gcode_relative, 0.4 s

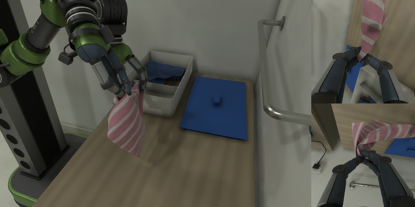R 568 -252 302, 47 1 -88, -25 96 -12, 0, tips 0 -4 145, 12 3 148, -12 3 148. L 533 -73 202, 68 -17 -71, -73 -18 -66, 0, tips 0 0 144, 12 -5 147, -12 -3 146. Base. Camera 785 -626 574, -28 76 -58, 94 34 -1

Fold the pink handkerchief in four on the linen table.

T2 G91 G1 X0.5 Y0.5 Z30.2
